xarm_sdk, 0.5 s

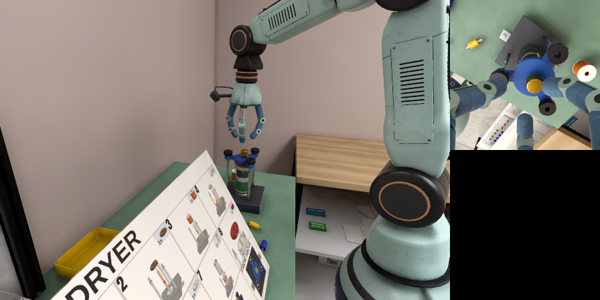R 338 -168 230, 0 0 -100, 9 -100 0, 41, tips 0 -29 146, 24 14 147, -24 14 147. Base. Camera 203 543 448, 24 -91 -35, -96 -27 3
arm.set_servo_cartesian([338.3, -168.5, 230.0, -180.0, 0.1, 5.4])
arm.set_gripper_position(245)
arm.move_thumb(0.0, -29.0, 146.3)
arm.move_index(24.4, 14.1, 146.9)
arm.move_middle(-24.4, 14.1, 146.9)
base.move(0.0, 0.0, 0.0)

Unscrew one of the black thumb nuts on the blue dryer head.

arm.set_servo_cartesian([323.1, -155.0, 220.7, -179.9, 0.1, -51.4])
arm.set_gripper_position(64)
arm.move_thumb(0.0, -15.6, 145.6)
arm.move_index(12.5, 7.0, 145.0)
arm.move_middle(-11.5, 7.0, 145.0)
base.move(-0.2, -0.2, 0.0)
